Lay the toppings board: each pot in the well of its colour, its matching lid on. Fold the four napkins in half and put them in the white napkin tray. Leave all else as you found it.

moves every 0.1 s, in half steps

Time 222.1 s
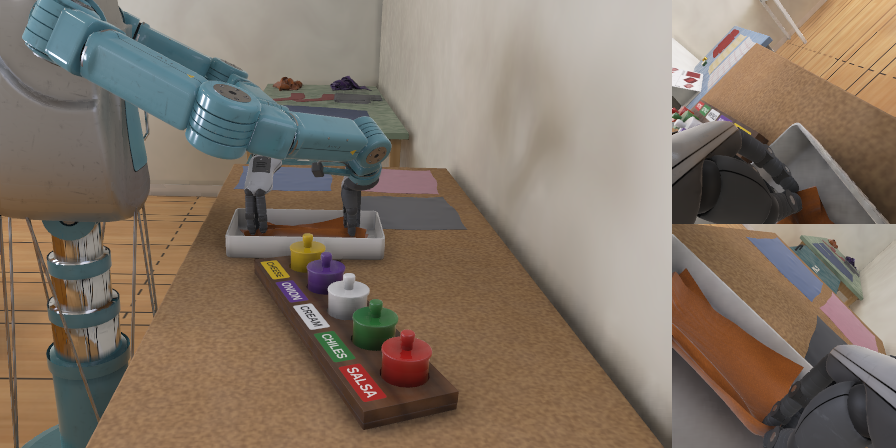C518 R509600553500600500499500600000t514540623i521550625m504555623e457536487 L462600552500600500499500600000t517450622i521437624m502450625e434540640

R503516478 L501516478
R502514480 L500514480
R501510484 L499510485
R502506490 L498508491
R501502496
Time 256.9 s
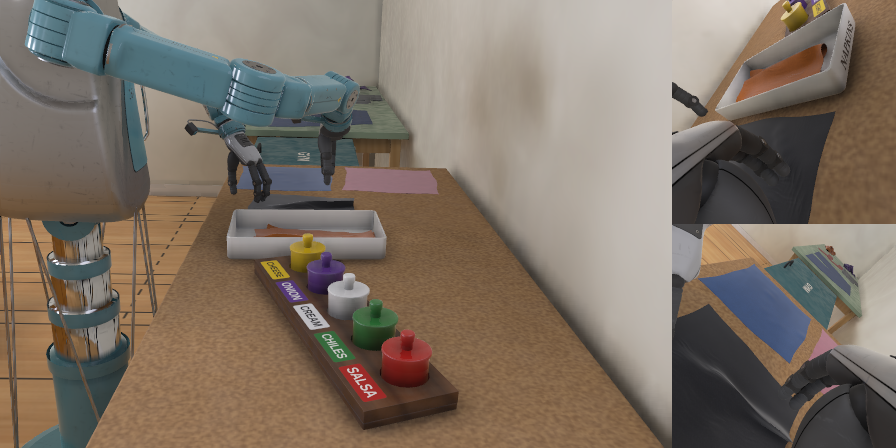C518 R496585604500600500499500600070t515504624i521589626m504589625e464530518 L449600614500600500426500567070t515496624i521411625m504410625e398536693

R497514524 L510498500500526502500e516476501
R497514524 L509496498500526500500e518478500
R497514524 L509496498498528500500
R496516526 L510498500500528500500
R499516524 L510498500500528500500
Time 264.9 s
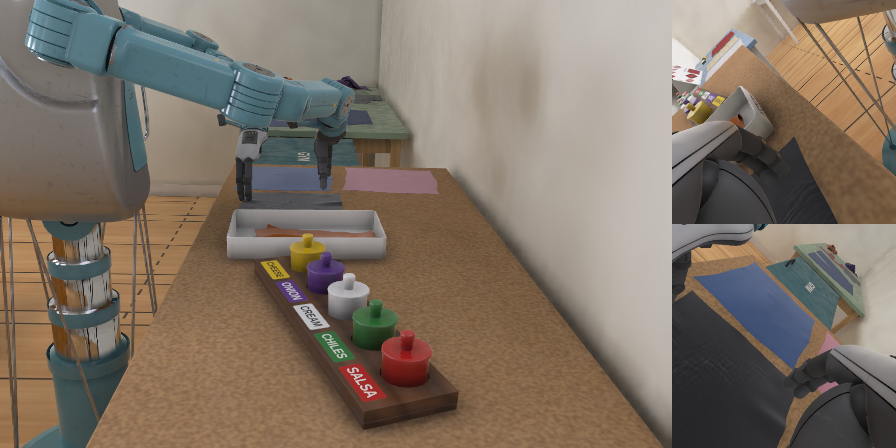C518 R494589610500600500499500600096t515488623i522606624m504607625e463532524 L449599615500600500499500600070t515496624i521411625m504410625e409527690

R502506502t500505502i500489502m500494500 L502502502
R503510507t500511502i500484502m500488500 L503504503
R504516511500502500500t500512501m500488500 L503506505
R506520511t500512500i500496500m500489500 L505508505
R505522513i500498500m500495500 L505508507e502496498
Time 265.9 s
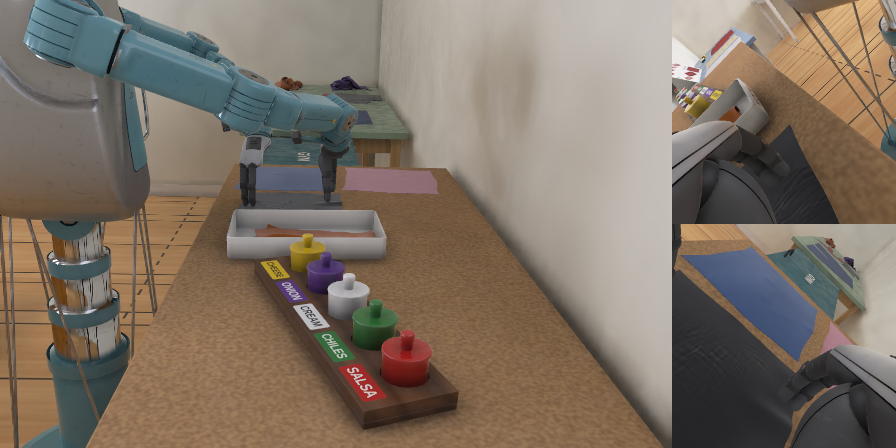C518 R497599616500600500501500600069t515504625i521587626m504589625e459535535 L451603617500600500499500600070t515496624i521411625m504410625e409528690

R504528509t500512499i500495500m500497499 L502512500
R503530505t500517499i500491500m500495499 L502512500
R502526502t500496499i500503500m500501500 L500512502
R500520500 L500510500
R500516500 L500508500
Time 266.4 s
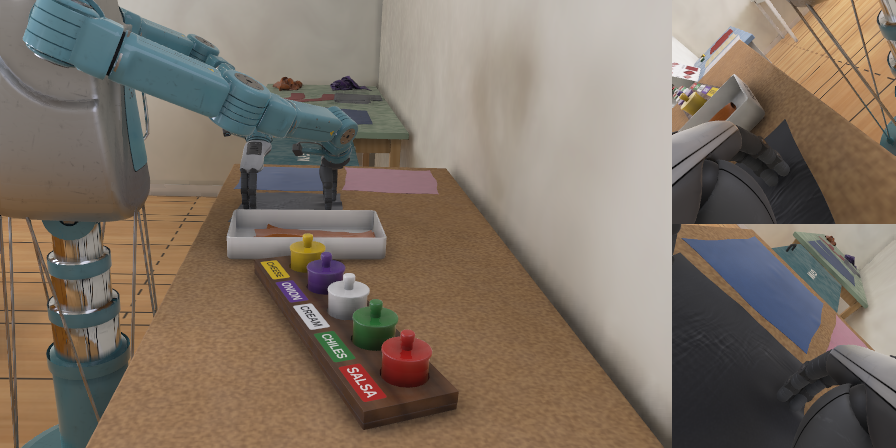C518 R497605617500600500501500600066t515507624i521588626m504588625e456538541 L451606617500600500499500600070t515496624i521411625m504410625e409530689

R500512500 L500506500
Rm500501500
hold
Rm500502500
Rm500503501
Ri500502500
Rt500507501i500496500m500495501 Lt500495500i500506500m500506500
Rt500513500i500490499m500489500 Lt500489500i500512500m500511500
Rm500488500 Lt500488500i500512500m500512500
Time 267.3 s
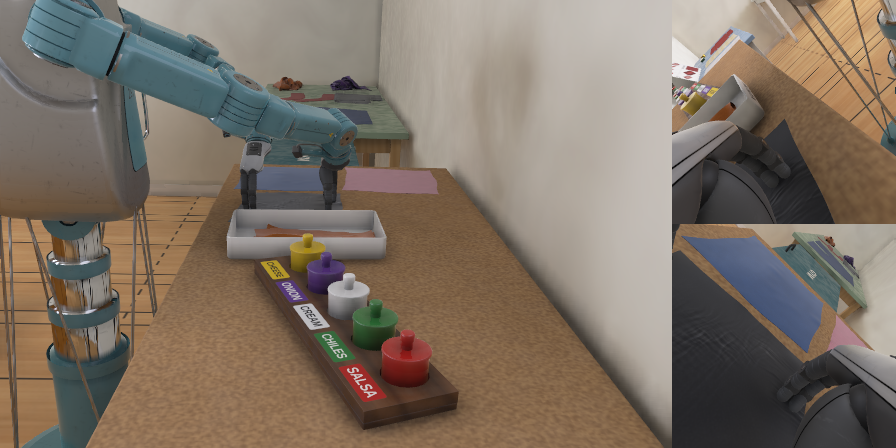C518 R498606618500600501501499600062t515508625i521584626m504586626e455538542 L451606617500600500499500600063t515493625i521416625m504414625e409530689

Rt500511500i500489500m500488500 Lt500489500i500512500m500512500
Rt500501500i500499500m500499500 Lt500490500i500505500m500510500
Rt500505500i500497500m500498500 Lt500490500i500505500m500505500
Rt501509499i500495499m500496499 Lt500497500i500505500m500503500
Lt501496500
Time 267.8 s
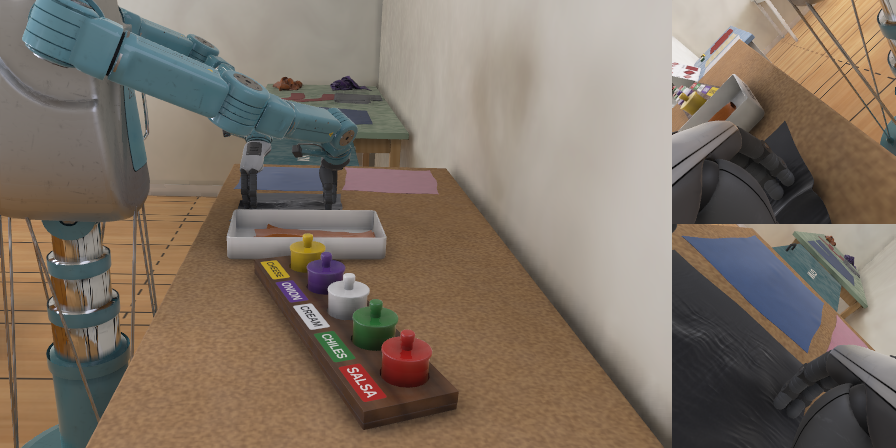C518 R498606618500600500501500600047t515515624i521575625m504579625e455538542 L451606617500600500499500600042t515483625i521424626m504427625e409530689

Rt501509499i500495500m500495499 Lt501495499
Rt501509499i500496500m500496500 Lt501497499i500502499
Rt500509499m500496500 Lt501493499i500505499m500502500
Rt500509499i500497500m500496500 Lt500491499i500507499m500504500
Rt500507499i500497500m500496500 Lm500503499
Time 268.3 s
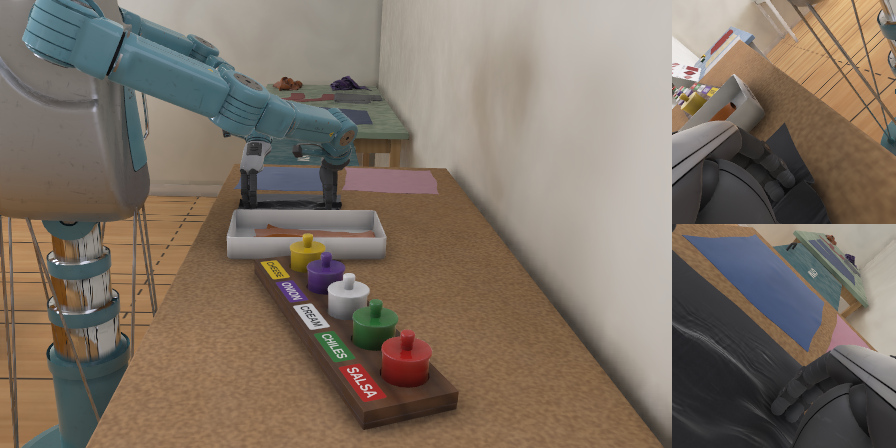C518 R498606618500600500501500600033t515523624i521568625m504574625e455538542 L451606617500600500499500600033t515477624i521428625m504430625e409530689

Rt500506500i500497500m500496500 Lt500493499i500506499m500503499
Rt500505500i500497500m500495500 Lm500503500
Rt500503500 Lt500501500i500503500
Rt500501500
Rm500497500
Rt500499500 Lt500502501i500501500
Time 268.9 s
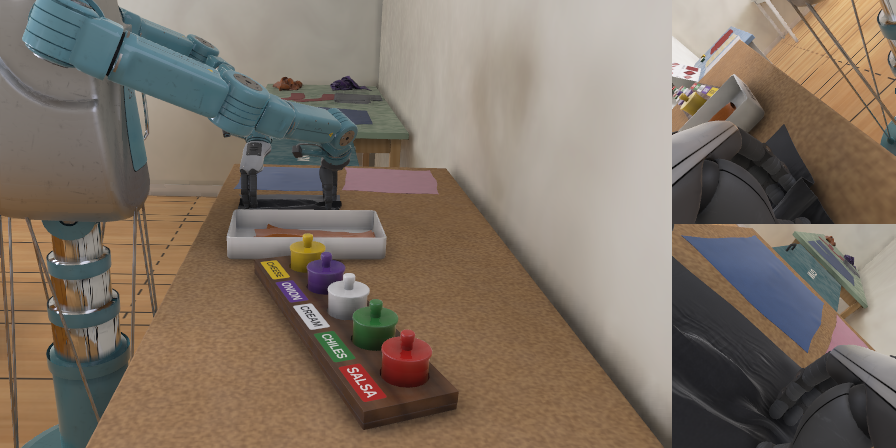C518 R498606618500600501501499600025t515527624i521565625m504570625e455538542 L451606617500600500499500600025t515473623i521432625m504434625e409530689

Ri500501500 L500500502t500502501
R500500498t500499500 L500492502
R500494498t500499501 L502484502
R500486498 L502474500t500503500i500497500m500496500
R500482498t500497500i500506500m500503500 L500468498t500503500i500496500m500495500
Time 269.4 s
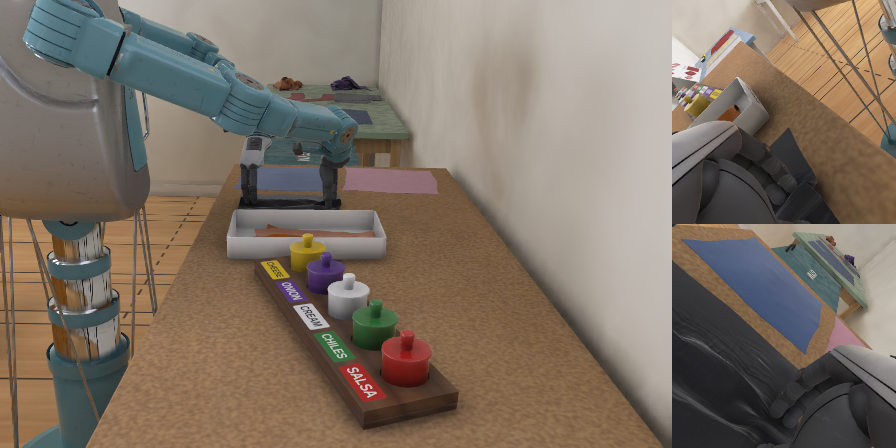C518 R498604618500600500501500600027t515525624i521566625m504568625e456538541 L451602617500600500499500600029t515476624i521431625m504432625e409529690

R500484498t500497500i500506501 L500472498
R500490500 L500480500
R500494502
hold
L500500500
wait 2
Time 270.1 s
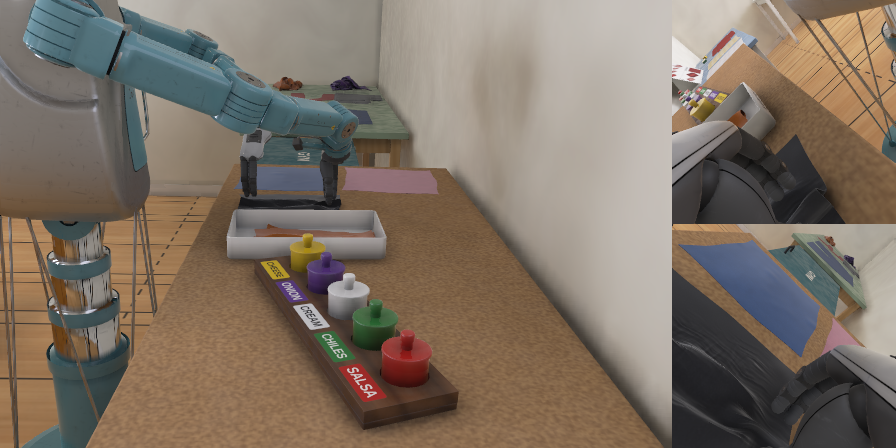C518 R498602618500600500501500600034t515523624i521572626m504571625e457537540 L451598617500600500499500600033t515477624i521429625m504429625e408527690

R500500502t500495500i500505500m500505500 L500502498t500506500i500494500m500494500
R499502504t500492500i500508500m500508500 L501504494t500508500i500492500m500492500
R498502508500502500500 L500508492
R500502508t500495500 L500510490
R500504508t500498500 L501510488
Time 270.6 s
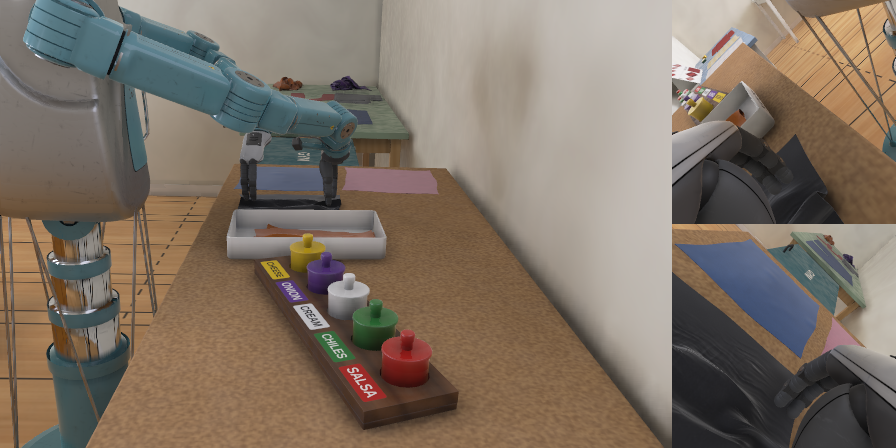C518 R498602619500600500502500600049t515515624i521579626m504579625e456537541 L451600615500600500499500600049t515485624i521421625m504421625e409528690

R500504508 L501512488
R499506506 L500512490
R501510504 L499514494
R500512502 L499514496
R500512502 L500516498
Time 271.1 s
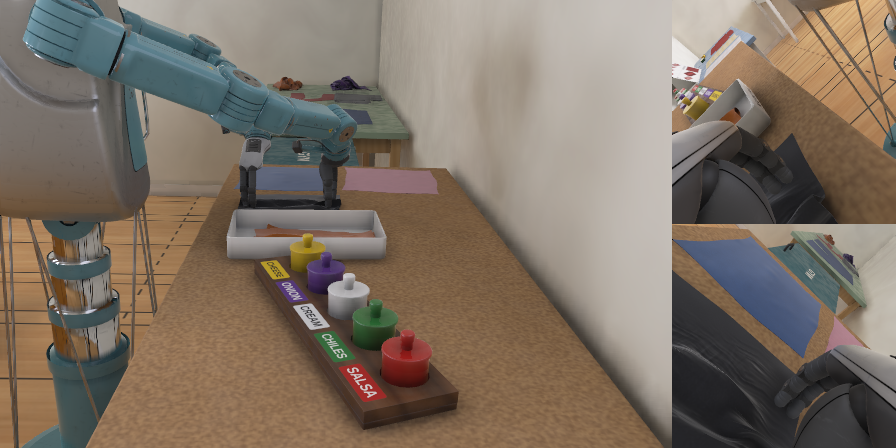C518 R497605620500600500502500600050t515514624i521579626m504579625e454537545 L451604613500600500499500600049t515485624i521421625m504421625e411530688

R500510498 L500514500e505502497
R500510500 L500512500
L500508500
R500506500 L500506500
hold
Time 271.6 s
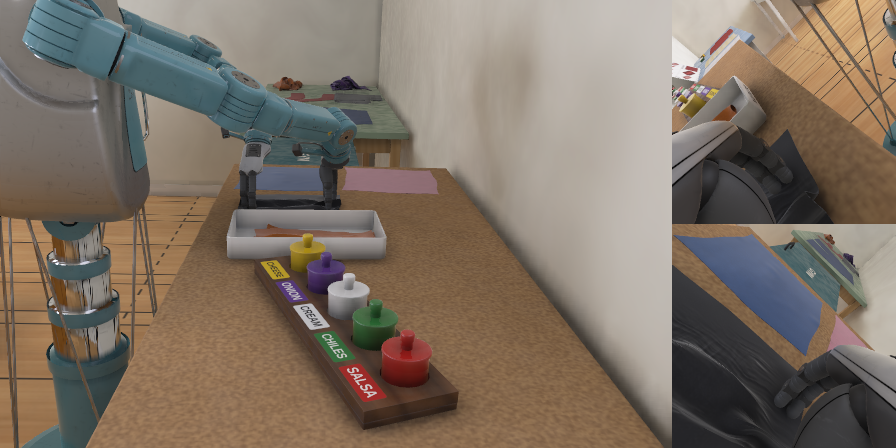C518 R497606620500600500502500600050t515514624i521579626m504579625e454537546 L451606613500600500499500600049t515485624i521421625m504421625e411530687

hold
Rm500501501 Lt500501500
hold
Rt500506500i500495500m500496500 Lt500495500i500504500m500504500
Rm500495500
Rt500505500i500494500 Li500504500m500505500
Rt500501500i500494500m500495500 Lt500495500i500504500m500504500
Ri500494500m500495500 L500504500i500504500m500504500
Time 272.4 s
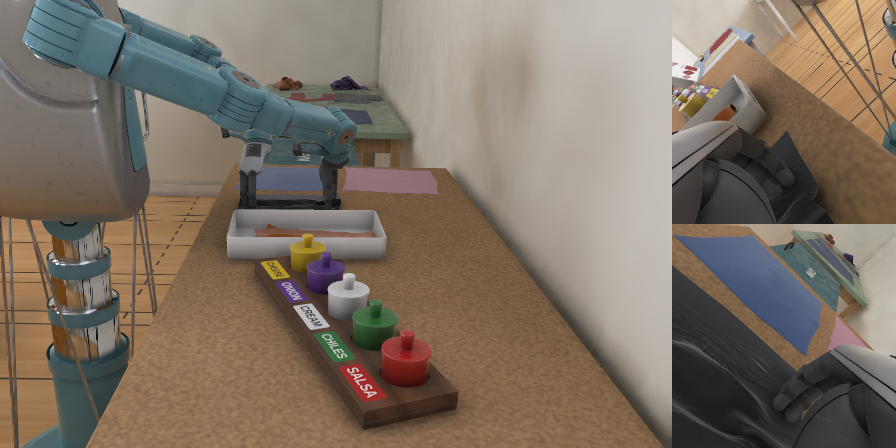C518 R497606621500600500502500600044t515515625i521575626m504574625e454537546 L451606614500600500499500600042t515483624i521425625m504426625e411530687

R500506498i500493500m500495500 Lt500495500m500504500
Ri500492499m500495500 Lt500495500i500504500m500505500
Ri500494499m500495500 Lt500494500
Ri500497499m500495500 Lt500499499i500504500m500505500
Rm500495500 Li500503500m500505500
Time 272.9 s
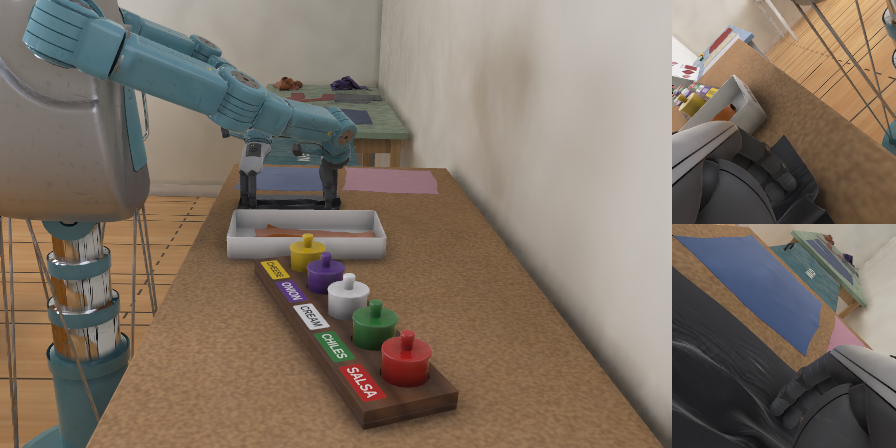C518 R497606621500600500502500600037t515515624i521568625m504567625e454537546 L451606614500600500499500600036t515483625i521431625m504432625e411530687

Rt500499500m500495500 Li501504500m500505500
Rt500502500m500499500 Lt500499500m500505500
Rt501507499i500497499m500499499 Li500504501m500505500
Rt501511499i500494499m500497499 Lm500501500
Rt501511499i500494499m500496499 Li500505500
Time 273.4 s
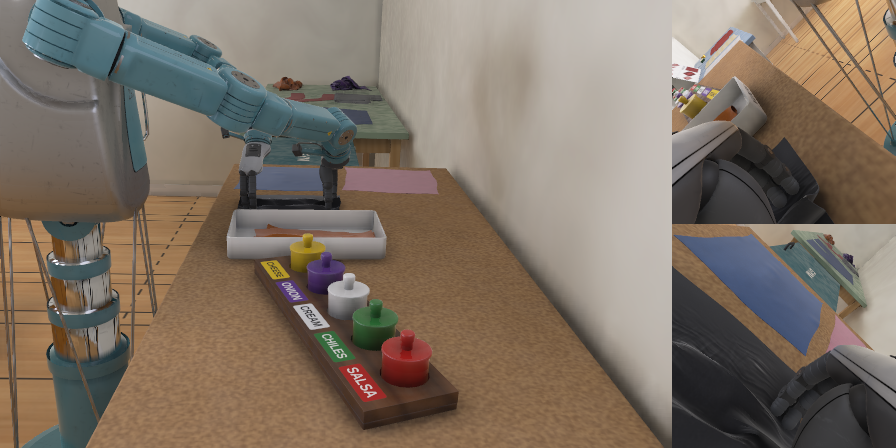C518 R498606620500600500502500600033t515517624i521567625m504565625e454537546 L451606613500600499499501600031t515482624i521435626m504437626e411530687

Rt501510499 Li500507499
Rt500510499i500497500m500497500 Li500508499
Rt500510499i500497500 Lt500496500i500504499m500502500
Rm500497500 Lt501491499i500506498m500504499
Rt500509498i500497499m500497499 Lt501489499i499507498m500505499
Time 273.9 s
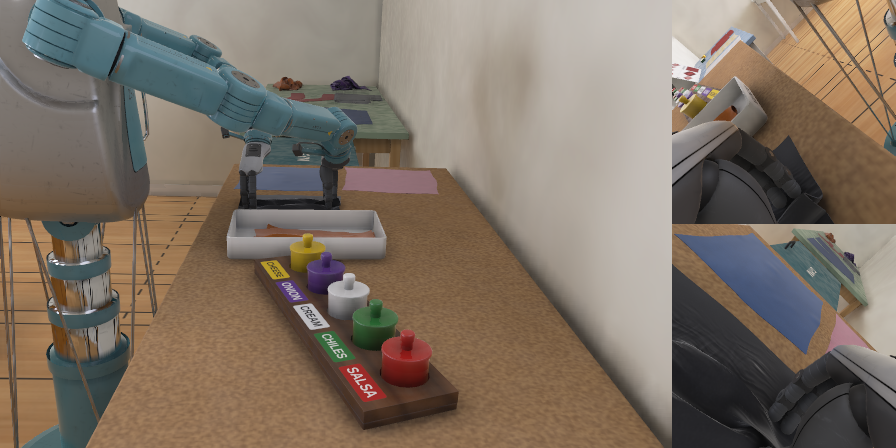C518 R498606620500600500502500600023t515523624i521561624m504560625e454537546 L451606613500600499499501600025t515478624i521440625m504437625e411531687

Rt500509498i500497499m500497499 Lt501491499m500504499
Rm500497500 Lt500494499i500506498m500503499
Rm500498500 Lt500495499i500505498m500503499
Rt501504500i500498501m500498500 Li500504499
Rt500503500i500498500 Lm500503500
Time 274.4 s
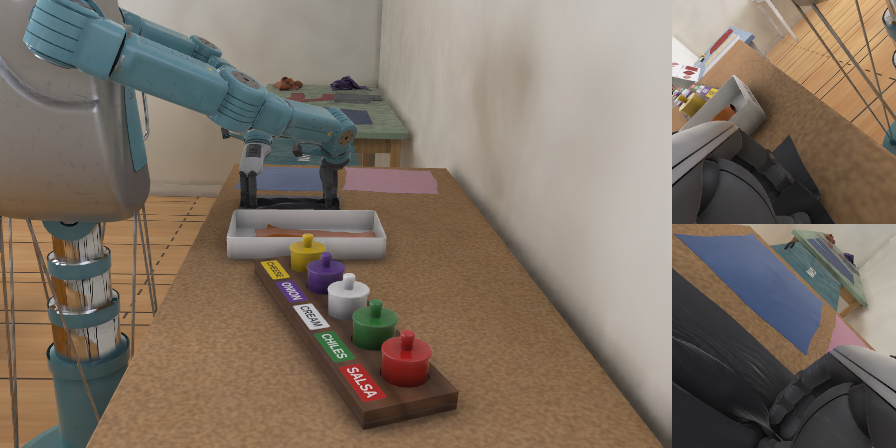C518 R498606620500600500502500600011t515531623i521558624m504557624e454537547 L451606614500600500499500600008t516468623i521448623m504443624e411531687

Rt500503500m500498500 Lt500497500i500502500
Rt500504500i500497500m500497500 Lt500497500i500502500m500502500
Lt500497500i500503500m500503500
Rt501505499i500497500m500497500 Lt500497500
Rt501505499i499497500m500497500 Lt500497499i500503500m500503500
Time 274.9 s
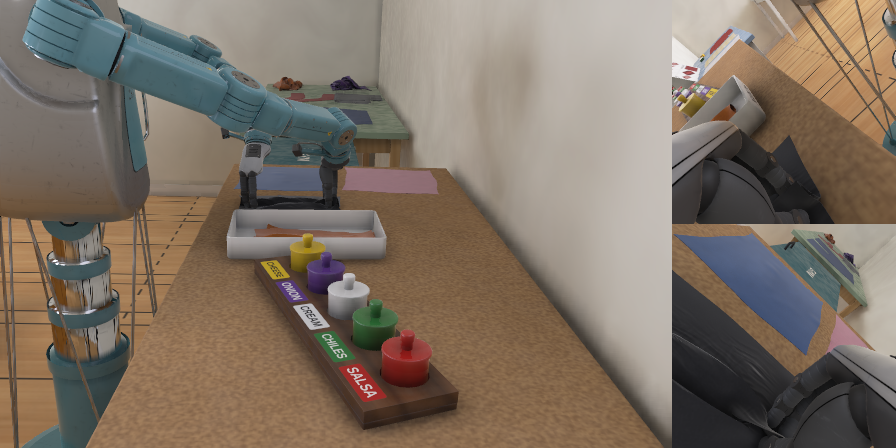C518 R498606620500600500502500600007t515532623i521554624m504554624e454537546 L451606613500600500499500600003t516466623i521450624m504446624e411531687

Rt501506499 Lt500496499i500503500m500503500
Ri500497499m500497499 Lt500496499i500504499
Rt500504499m500497499 Lt500495499m500502500
Ri500497499 Li499504499m500502500
hold
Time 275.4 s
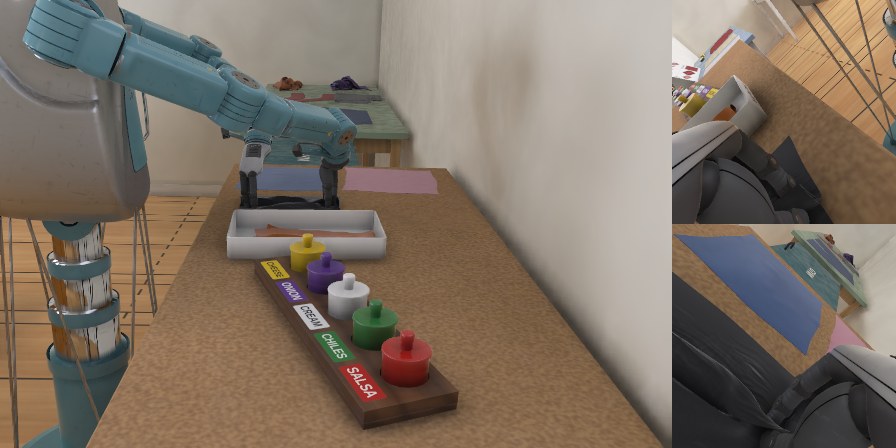C518 R498606620500600500502500600000t516537623i521553624m504551624e454538546 L451606613500600500499500600000t516466623i521451624m504449624e411531687

Rm500498500 Lt500494499i499504499
Li500505498m500502499
Rt500504499
R500502498t500508498i500495498m500497499 L502500500t501490497i500507497m501504499
R500496498t501516495i499489496m501494498 L500494500t501482494i499513495m501506498
R500486498t502520492i499486494m501493496 L500486500t502477491i498516493m501507496
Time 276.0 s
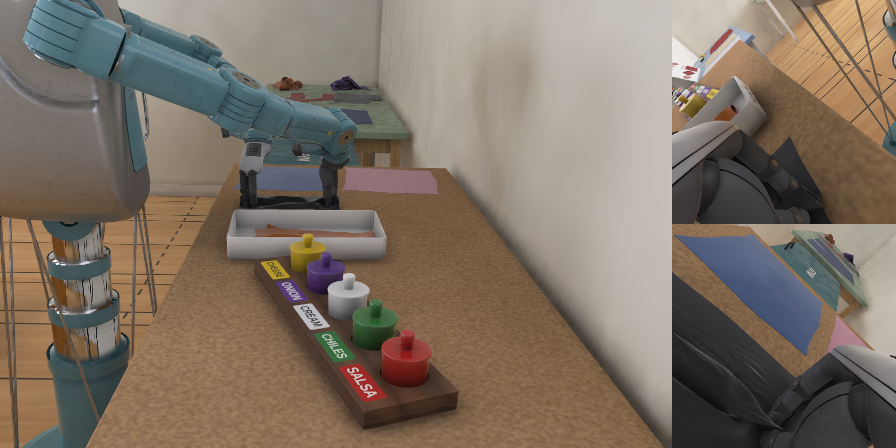C518 R498605620500600500502500600000t516537623i521552624m504549625e454538546 L451605613500600500499500600000t516465624i525453625m504451625e411530687

R500474500t502521491m501492496 L500476500t502476491m500508496
R500468498t502522491i499485493 L500468500t502475490m500509496
R500462498 L502464500t503475490i497517492
R500460498i498484493m500492496e519478480 L500464498i498518491
R501460496m500491496 L503462497t503474490i498518491m502508496
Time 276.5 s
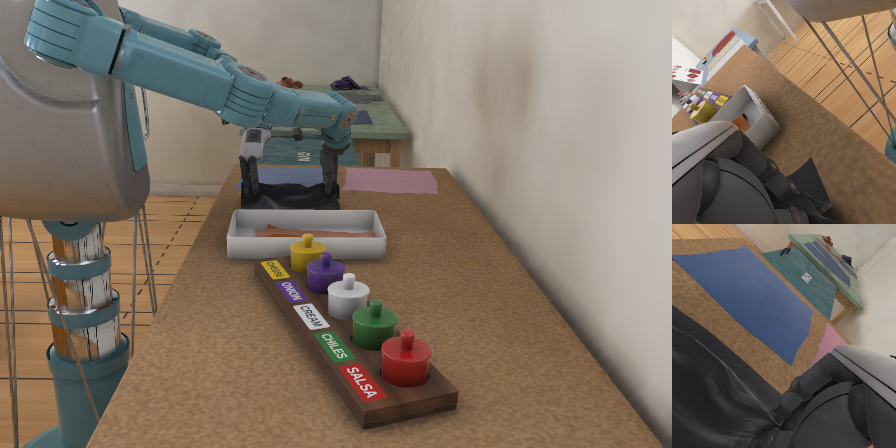C518 R498596620501600500502500600000t516537623i520551625m505549625e458534540 L451597613500600500499500600000t515465624i521452625m502452625e411527689

R504462493t502522491 L503462495
R504464491500498502500t503523491i501484493 L506464493500498500500
R507464487500494502500 L506464491500496500500m503509496
R507466485500492500500i502484493 L506466489500494500500e508478500
R508466481500492500500t503524490m500491495 L509466488500494500500m501509495
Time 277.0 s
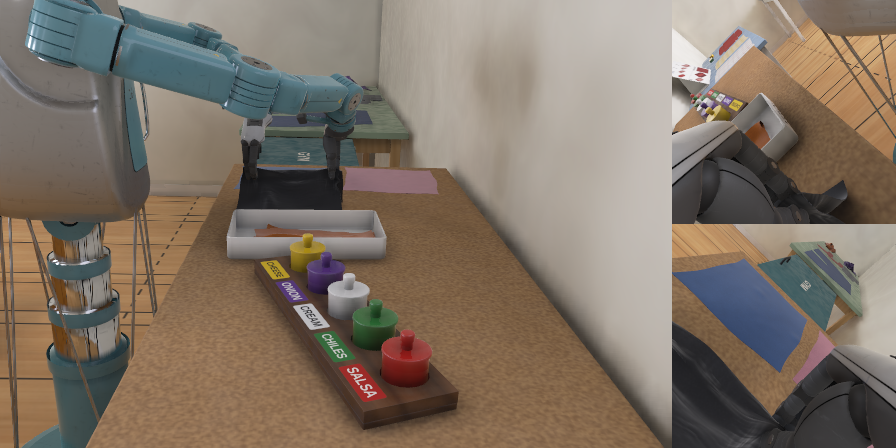C518 R499587617500600500498500600000t516537624i518551625m505548625e461530536 L453587611500600500495500600000t516465624i521451625m508453625e412522690

R511470478500492500500 L510470484500492502500
R512474474500492500500i500483493 L512472480500492502500
R514476472t502525490m502492496 L513474478500494500500t502474489
R514478472500498502500i499482492 L515478477
R517482471m502492496 L516480475
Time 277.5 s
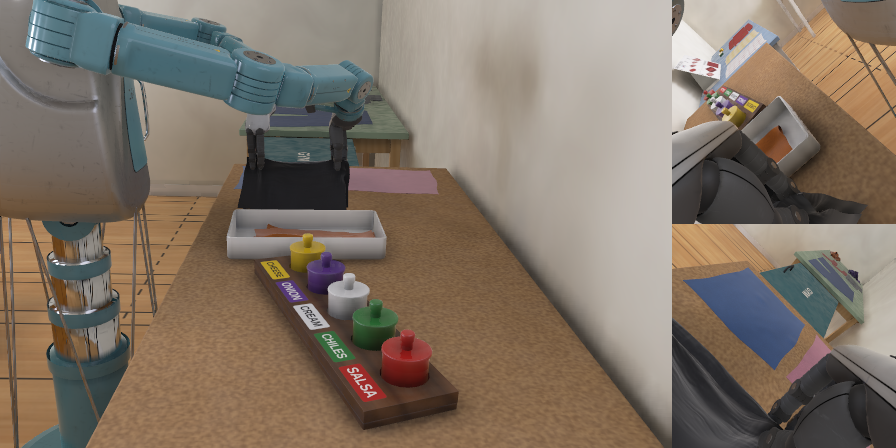C518 R502580610500600500494500600000t517536624i521551625m502546625e464527530 L456580606500600500490500600000t516464624i521451625m504453625e416518687

R517486469500502500500t501526489i498482492 L516484473500502500500
R518488465 L519486471
R517490467500502500500 L519488469500504500500
R517492471t502527489 L517490471
R513494476500502500500i499482491e504490480 L513492476
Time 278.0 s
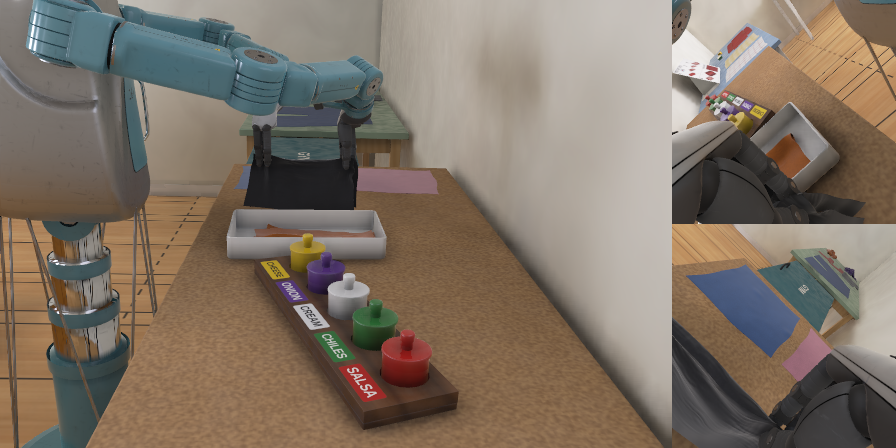C518 R507577601500600500495500600000t516536624i520550626m503546624e465526524 L461577598500600500493500600000t516464624i521451625m504453625e422518681

R510494482 L510494484
R507496487500502500500 L506496489
R503498495
hold
hold
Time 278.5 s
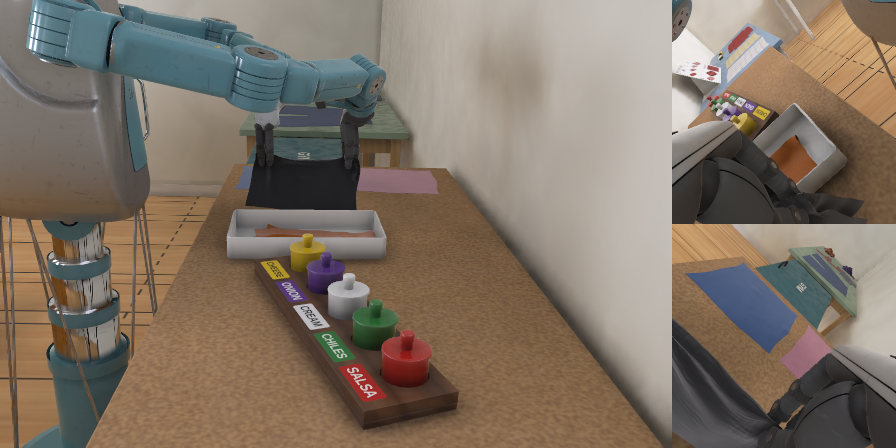C518 R508576599500600500497500600000t517536624i522550625m502546625e466525522 L462576596500600500493500600000t516464624i521451625m504453625e424517679

L500500500500502500500
hold
hold
hold
hold
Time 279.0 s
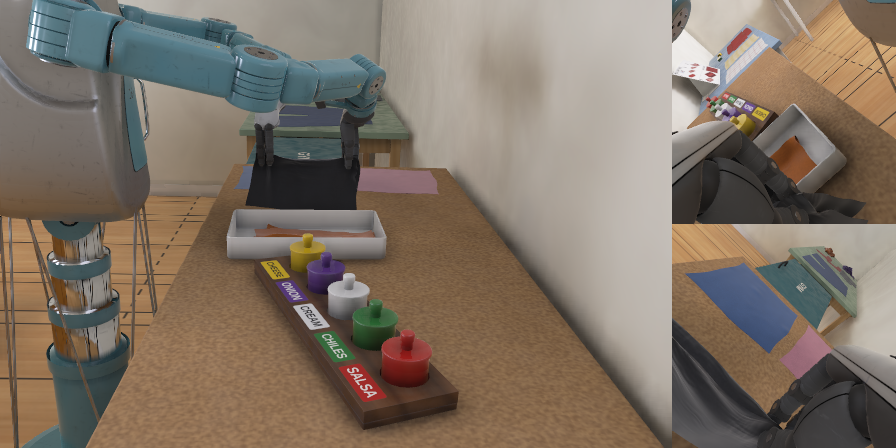C518 R508576599500600500497500600000t517536624i522550625m502546625e466525522 L462576596500600500494500600000t516464624i521451625m504453625e424517679

hold
hold
hold
hold
hold
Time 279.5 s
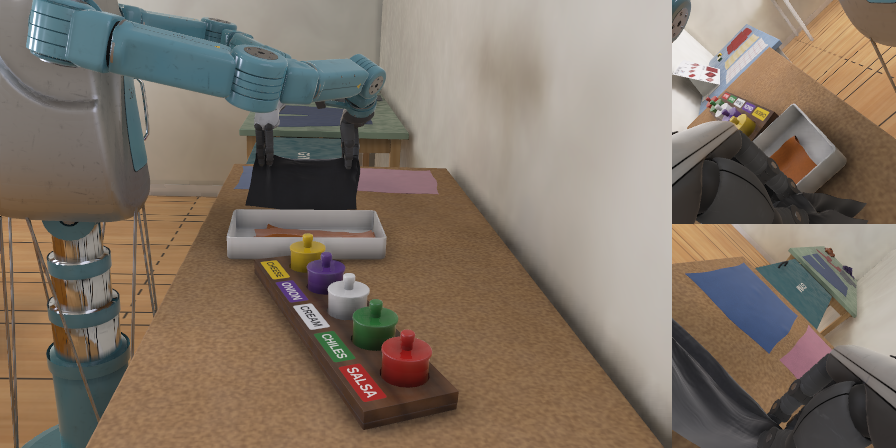C518 R508576599500600500497500600000t517536624i522550625m502546625e466525522 L462576596500600500494500600000t516464624i521451625m504453625e424517679

hold
hold
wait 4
R501506494 L501506494
R501512488 L501512488
R500516482 L500516482e511502488
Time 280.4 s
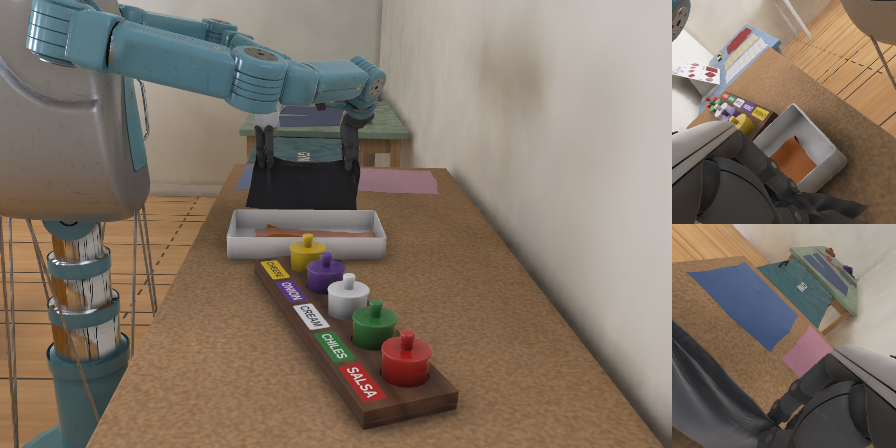C518 R508578598500600500497500600000t517536624i522550625m502546625e465526521 L462577595500600500494500600000t516464624i521451625m504453625e425518678

R501520476 L500520480e511502486
R500524473 L502522474
R500524471 L500524471
R501524469 L501524469
R503524468 L501524467
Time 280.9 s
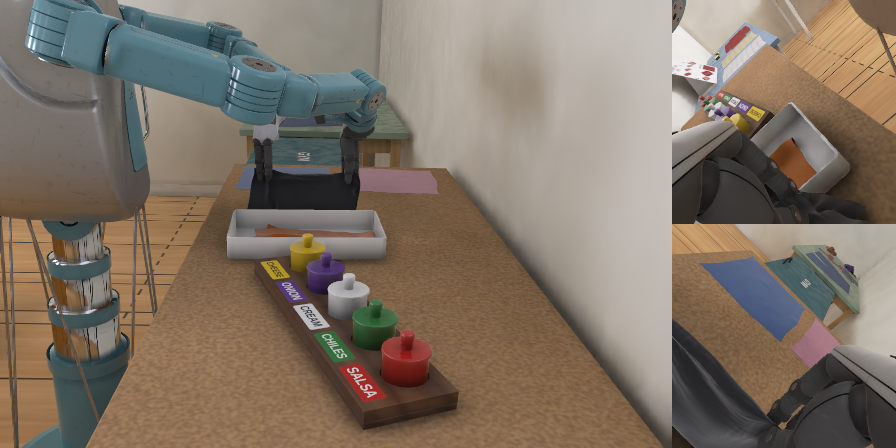C518 R508583591500600500497500600000t517536624i522550625m502546625e465529514 L462583588499600500494500600000t516464624i521451625m504453625e428520672

R501522467 L501522467
R501518467 L501520467
R501516466 L501516466
R501516466 L500514463
R502514464 L502514464
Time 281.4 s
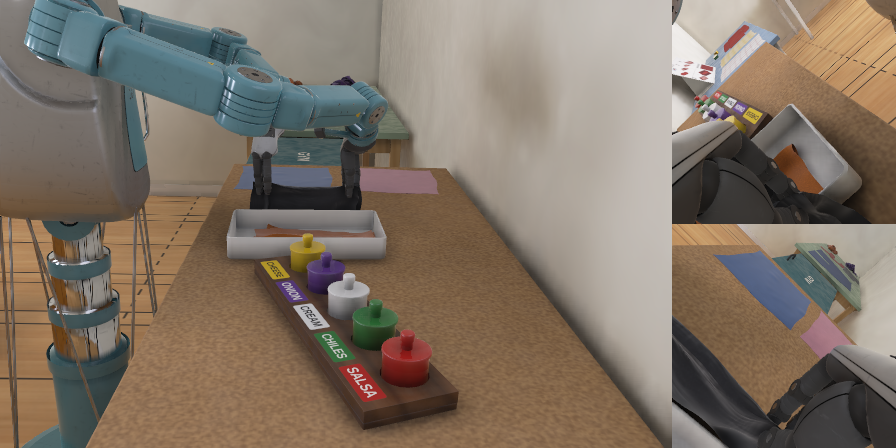C518 R508588582500600500497500600000t517536624i522550625m502546625e464532507 L462588579500600500494500600000t516464624i521451625m504453625e432524665

R500512463 L499512465
R500510461 L500510463e515500470
R500508463 L500508461
R500508463 L502506462
R502508462e496498472 L502508464
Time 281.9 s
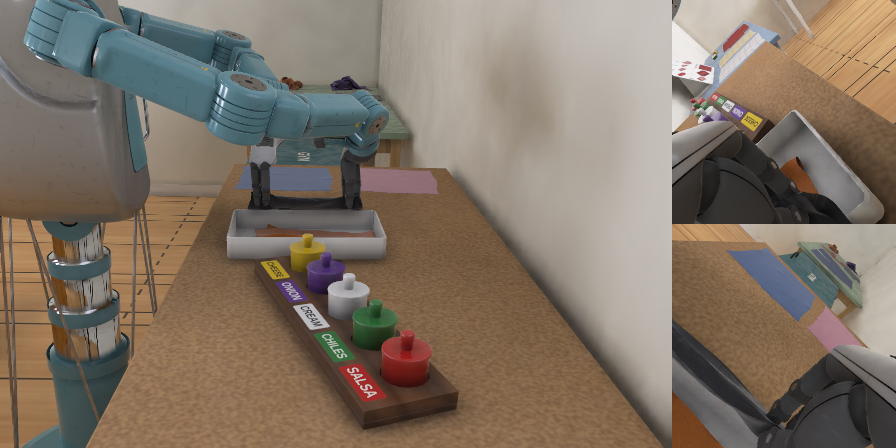C518 R508591572500600500497500600000t517536624i522550625m502546625e462534499 L462591569500600500494500600000t516464624i521451625m504453625e435525657

R502510462e496496472 L500510463
R502510462 L500512463
R500514463 L502512464
R499514465 L502512464
R499516465 L502514464
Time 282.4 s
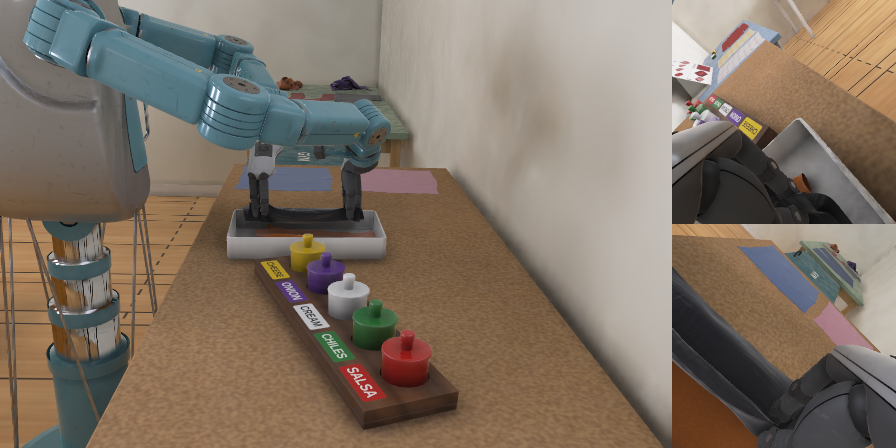C518 R509594563500600500497500600000t517536624i522550625m502546625e460534492 L462594559499600500494500600000t516464624i521451625m504453625e437527648

R501516466 L499516465
R501518466 L501518466
R501518466 L501518467
R501518469 L500518471
R501516476 L501516476
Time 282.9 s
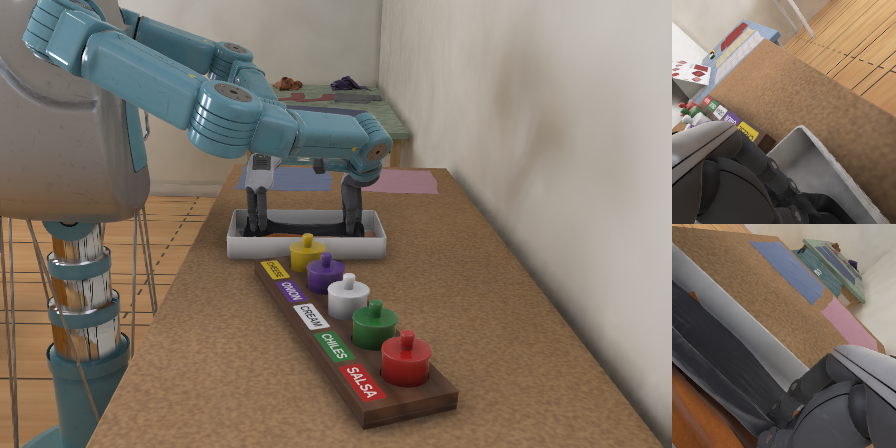C518 R509599554500600500497500600000t517536624i522550625m502546625e458536487 L462598551499600500494500600000t516464624i521451625m504453625e438531639

R501512484 L500512482e496518483
R501508488 L501508488e492522490
Le495512495
hold
hold
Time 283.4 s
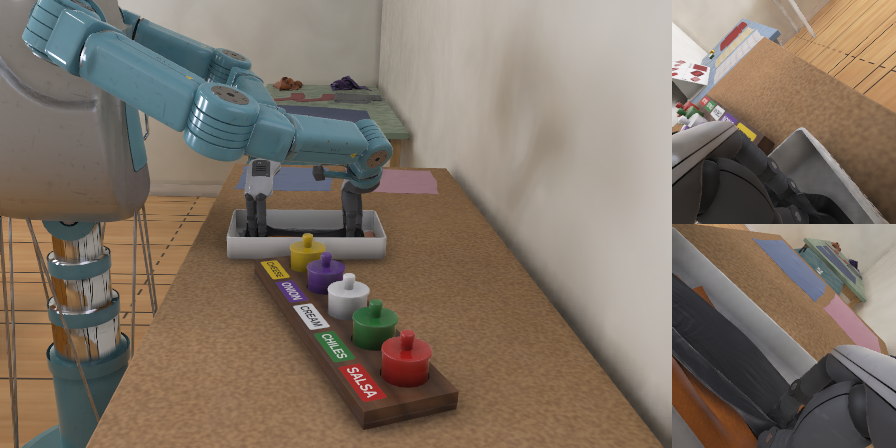C518 R509600551500600500497500600000t517536624i522550625m502546625e457537486 L462600548500600500494500600000t516464624i521451625m504453625e437534636

Ri497482492
Rt500518493i498491496m502498498 Lt501483493i499510495m500501497
R500500500t498502498i499509501m501512500 Lt500499499i500492501m500490500
Rt498490500i500517500m500518501 Lt499510500i500482500m500477502
Rt498486500i500517500m501521501 Lt499514501i499481500m500480501
Rt499487501i500513499
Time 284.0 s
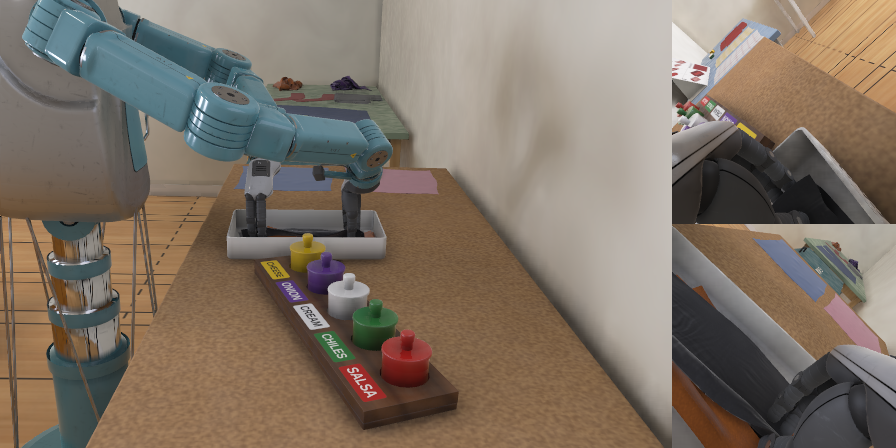C518 R509601551500600500497500600019t515530624i521564626m503563625e457537486 L463600548500600500494500600020t515471624i521437625m504434626e437534636

Ri500506500m501507500 Lt500505501
Rt500499500i500502500 Lm500499500
hold
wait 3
R500494498 L500494498
R501486494 L499486496e498504500
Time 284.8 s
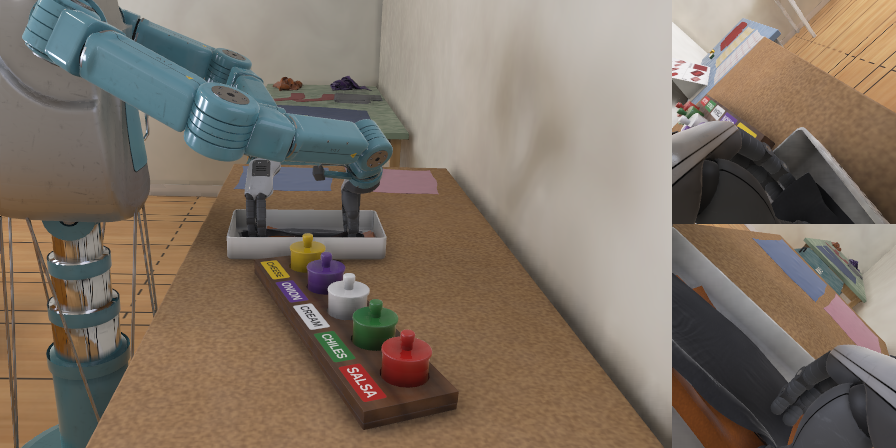C518 R509600551500600500497500600031t515524624i521570626m504570625e457537486 L463600548500600500494500600030t515476625i521430625m504430625e437534636

R500476492 L500476492e496508499
R500472492 L500472490e497512497
R499468494 L500468492e498508500
R501464496 L501466496e502498502
R500462500 L500464500
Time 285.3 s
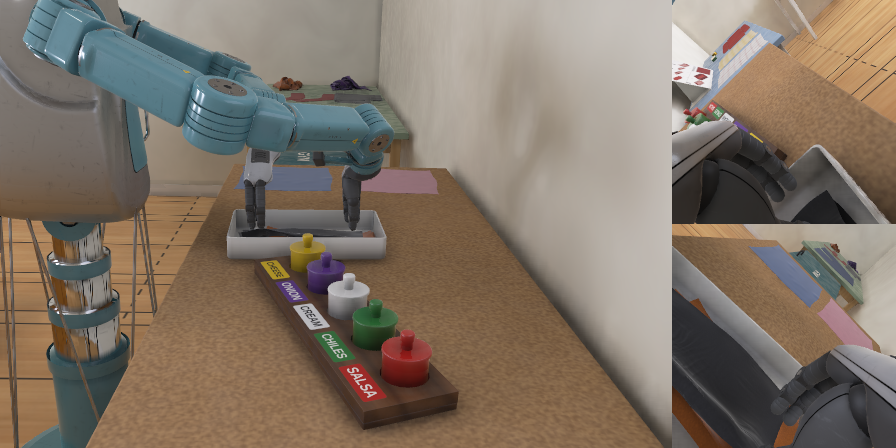C518 R509593549500600500497500600031t515524624i521570626m504570625e457533483 L462592546500600500494500600030t515476625i521430625m504430625e437536636

R499464504 L501464504
R500466508 L500466510
R499468514 L499468514
R500468518 L498468518
R500468520 L500470520
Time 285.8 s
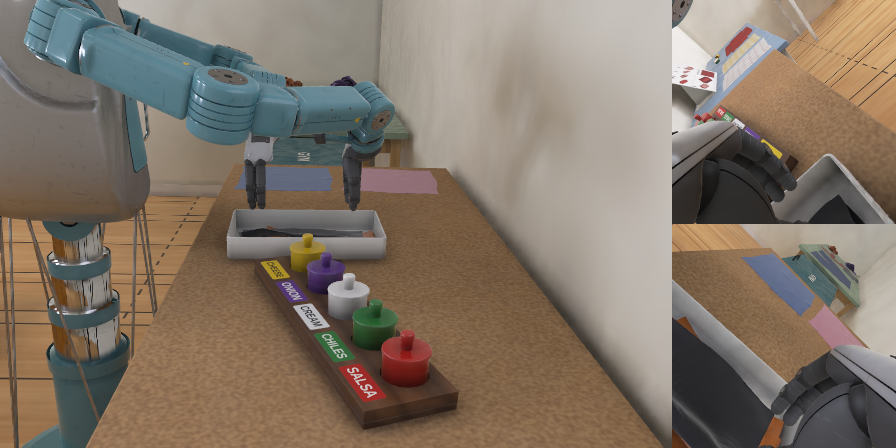C518 R509583552500600500497500600031t515524624i521570626m504570625e458530483 L462583549500600500494500600030t515476625i521430625m504430625e438531640

R499472524 L501470523
R498472526e510482512 L501472525
R501476525 L499476524
R500480520 L497480522
R499486514 L499486514
